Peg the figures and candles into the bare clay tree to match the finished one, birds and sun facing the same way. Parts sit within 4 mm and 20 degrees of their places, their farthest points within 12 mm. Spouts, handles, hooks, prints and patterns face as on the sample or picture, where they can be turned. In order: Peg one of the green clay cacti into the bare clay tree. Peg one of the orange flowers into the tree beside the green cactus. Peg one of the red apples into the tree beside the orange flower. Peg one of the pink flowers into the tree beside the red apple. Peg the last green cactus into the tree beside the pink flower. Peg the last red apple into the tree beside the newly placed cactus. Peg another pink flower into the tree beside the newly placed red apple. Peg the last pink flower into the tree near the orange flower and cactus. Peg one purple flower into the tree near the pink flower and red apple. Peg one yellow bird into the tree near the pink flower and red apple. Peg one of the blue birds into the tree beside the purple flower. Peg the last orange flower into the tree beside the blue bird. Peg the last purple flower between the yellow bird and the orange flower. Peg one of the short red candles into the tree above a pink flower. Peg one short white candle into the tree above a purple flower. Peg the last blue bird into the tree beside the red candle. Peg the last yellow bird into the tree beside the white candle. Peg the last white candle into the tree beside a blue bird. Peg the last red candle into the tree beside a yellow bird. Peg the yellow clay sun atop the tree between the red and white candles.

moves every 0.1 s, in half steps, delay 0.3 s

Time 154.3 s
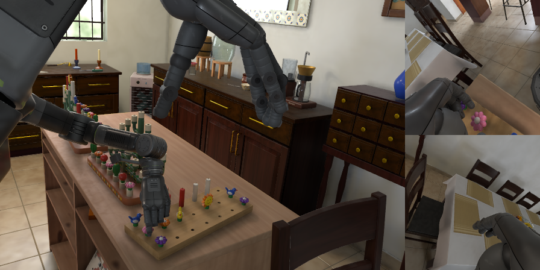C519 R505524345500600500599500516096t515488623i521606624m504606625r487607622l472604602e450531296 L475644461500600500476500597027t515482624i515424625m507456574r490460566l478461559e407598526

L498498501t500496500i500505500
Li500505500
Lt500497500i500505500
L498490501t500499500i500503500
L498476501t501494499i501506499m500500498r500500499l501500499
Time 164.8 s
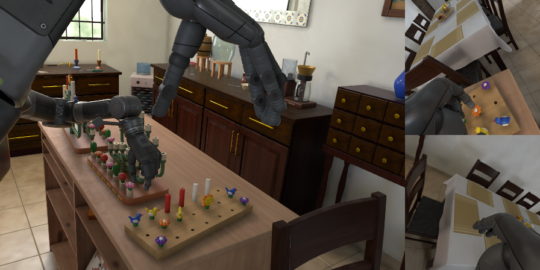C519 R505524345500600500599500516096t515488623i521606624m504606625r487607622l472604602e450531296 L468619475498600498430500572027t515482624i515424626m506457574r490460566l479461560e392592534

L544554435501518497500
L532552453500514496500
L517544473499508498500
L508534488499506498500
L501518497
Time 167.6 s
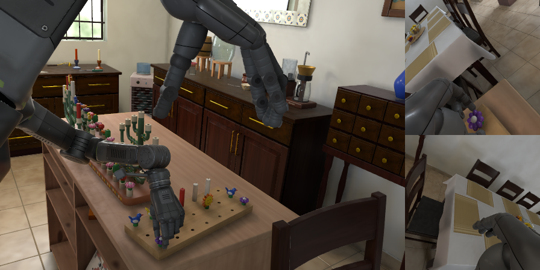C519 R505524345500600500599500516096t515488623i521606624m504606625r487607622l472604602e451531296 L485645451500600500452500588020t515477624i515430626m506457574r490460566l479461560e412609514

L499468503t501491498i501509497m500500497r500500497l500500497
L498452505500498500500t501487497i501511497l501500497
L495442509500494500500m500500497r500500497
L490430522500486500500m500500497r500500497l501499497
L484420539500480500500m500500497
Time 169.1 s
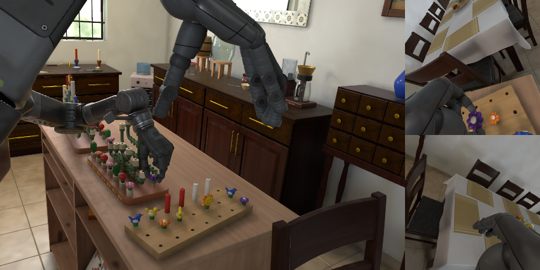C519 R505524345500600500599500516096t515488623i521606624m504606625r487607622l472604602e451531296 L476611477500600500417500555016t515476624i515433625m506456564r491459558l479460552e398592533

L471486589501458502500
L471492589501460502500
L475500583502464499500
L479508572502468499500e447336508
L483516566500472500500e467340495
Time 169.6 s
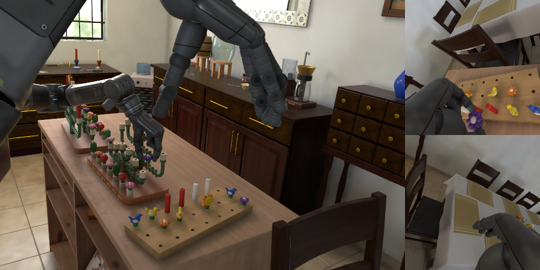C519 R505524345500600500599500516096t515488623i521606624m504606625r487607622l472604602e451531296 L469606498500600499403500523017t515476624i515433625m506455563r490458556l478458551e379577541

L480530576500470500500
L479552579500468500500
L483558573502472499500
L488558553500480500500
L494548531500488500500
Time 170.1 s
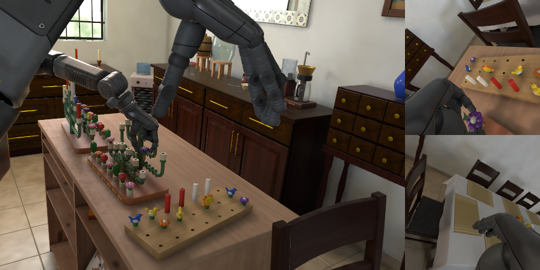C519 R505524345500600500599500516096t515488623i521606624m504606625r487607622l472604602e450531296 L464609517500600500400500496017t515476624i515433625m506455563r490458556l478458551e367544542

L497536514500492500500
L499518503
L499506498t500489498i502510498r500499499
hold
hold
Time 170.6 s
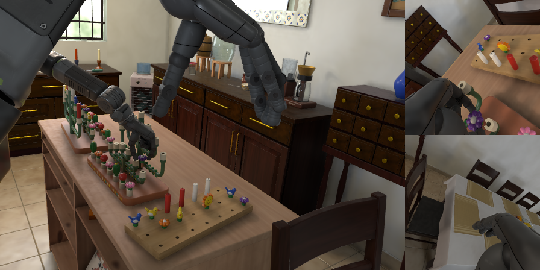C519 R505524345500600500599500516096t515488623i521606624m504606625r487607622l472604602e451531296 L461622529500600499402500480017t515476624i515433625m506455563r490458556l478458551e367543542

hold
hold
hold
L501498497
hold
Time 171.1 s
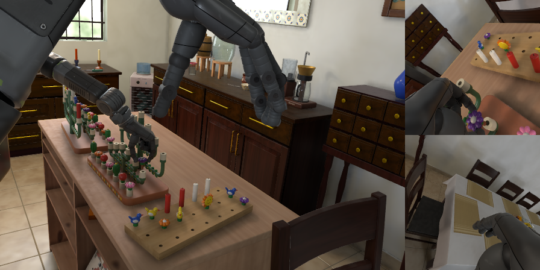C519 R505524345500600500599500516096t515488623i521606624m504606625r487607622l472604602e451531296 L461623529500600500402500479017t514476624i516433625m506455563r490457556l478458551e367544542

L501498497
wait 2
L502500499
L504506498503500501500
L504510498
L501510497
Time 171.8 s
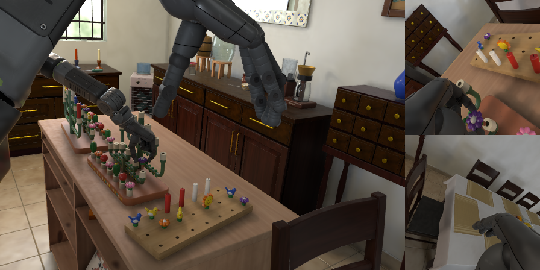C519 R505524345500600500599500516096t515488623i521606624m504606625r487607622l472604602e451531296 L461623529500600500402500479017t514476624i516433625m506455563r490457556l478458551e367544542

L500508500
L499510498
L499512498
L500512500
L500510500
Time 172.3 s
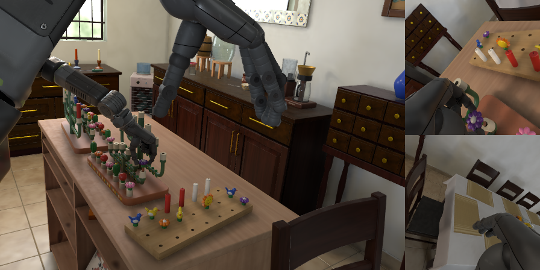C519 R505524345500600500599500516096t515488623i521606624m504606625r487607622l472604602e451531296 L462625529500600501402500479017t514476624i516433625m506455563r490457556l478458551e367547543

L500510500
L499510498
L499510498
L499506498
L500502500t502489497
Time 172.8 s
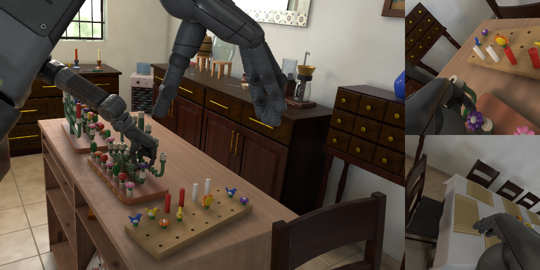C519 R505524345500600500599500516096t515488623i521606624m504606625r487607622l472604602e451531296 L462628529500600501402500479017t514476624i516433625m506455563r490457556l478458551e368550543

hold
hold
hold
Lt501494499i501506499
L499498498t500499500i500501500
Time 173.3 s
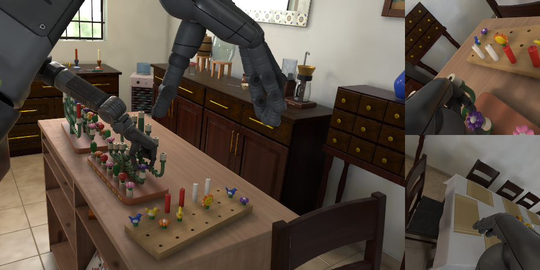C519 R505524345500600500599500516096t515488623i521606624m504606625r487607622l472604602e451531296 L462629529500600501402500479016t515475624i516433625m506455563r490457556l478458551e368551543

Lt500501500i500499500
Lt500502500i500498500
Lt500502500i500498500
L502496499t500502500i500498500
L502482499t500503500i500496500m500500501r500500501
L501464497i500496500m500501505r500501502l500501501
L502450488m500500506r500502506l501502505
L503446477t501500501i500501500m500501510r500502510l501502509
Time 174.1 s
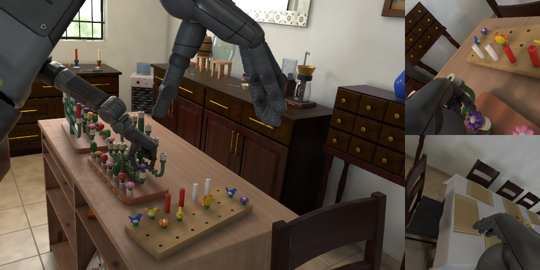C519 R505524345500600500599500516096t515488623i521606624m504606625r487607622l472604602e451531296 L462630529500600501402500479021t515478624i516430626m506455563r490457556l478458551e368551543

L513442455t501495500i500506499m500500507r500501507l501501507
L523444438500502500500t500498501i499502500m500500505r500500505
L537458423500506500500t500499500l500500501
L548472418500506500500e562672493
L564486416498506501500i500499500e598672475
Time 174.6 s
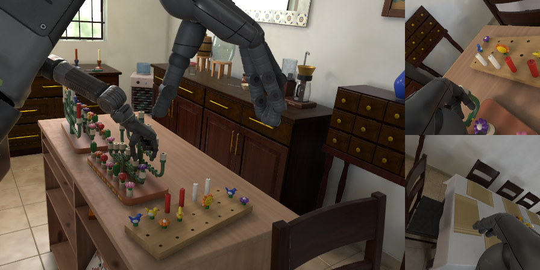C519 R505524345500600500599500516096t515488623i521606624m504606625r487607622l472604602e451531296 L463619525500600501402500479022t515480624i516428625m506457573r490460565l479461558e367547543

L575496411500508500500
L580512409500508500500
L580522409500508500500
L574536418500506500500
L565546424500506500500
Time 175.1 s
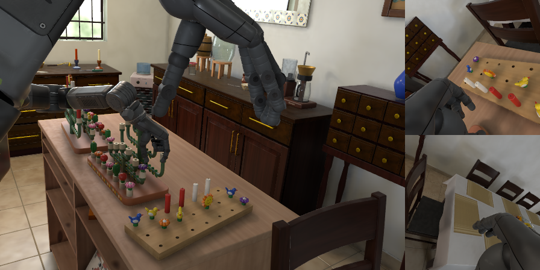C519 R505524345500600500599500516096t515488623i521606624m504606625r487607622l472604602e451531296 L476612505500600500401500484022t515478624i515428626m506456574r490459566l479461559e385582539

L552554438
L538554453
L523548473
L511536484
L502520495
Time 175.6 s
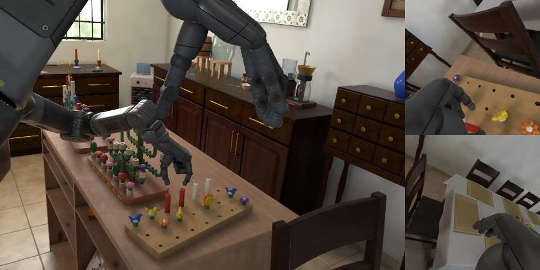C519 R505524345500600500599500516096t515488623i521606624m504606625r487607622l472604602e450531296 L493622486499600500401499489022t515478624i515428626m506456574r490459566l479461559e407598526

L499508498
hold
hold
hold
hold
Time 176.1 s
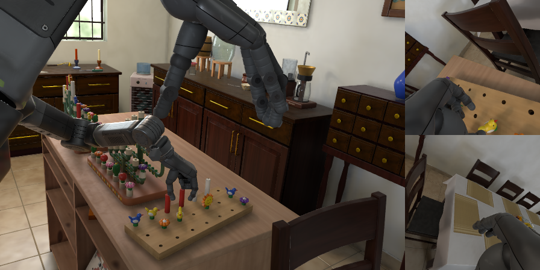C519 R505524345500600500599500516096t515488623i521606624m504606625r487607622l472604602e451531296 L497630482500600500401500489022t515478624i515428626m506456574r490459566l479461559e409602522

L496498502
hold
L496498502
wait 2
L498510501
L498524501
L496542502
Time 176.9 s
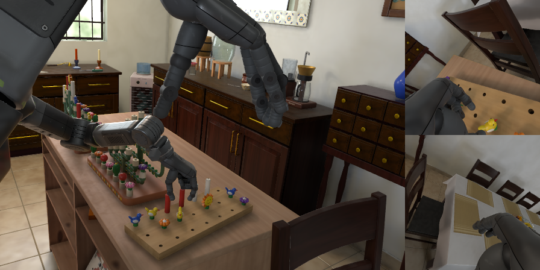C519 R505524345500600500599500516096t515488623i521606624m504606625r487607622l472604602e450531296 L497630482500600500401500489022t515478624i515428626m506456574r490459566l479461559e409602522

L498550501
L498552501
L498542501
L498530501
L498520501t500497500i500503500
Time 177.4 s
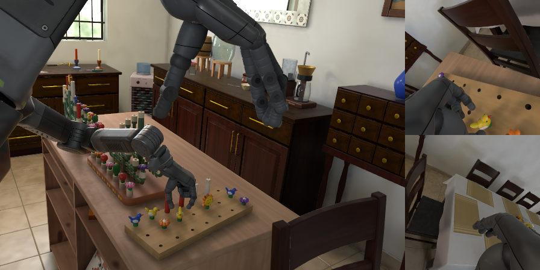C519 R505524345500600500599500516096t515488623i521606624m504606625r487607622l472604602e451531296 L497638482499600500401499489022t515478624i515428626m506456574r490459566l479461559e407605521

L497510499t500495500i500506500
L498504501
L498500501t500496500i500506500
Lt500496500i500506500
Lt500496500i500506500
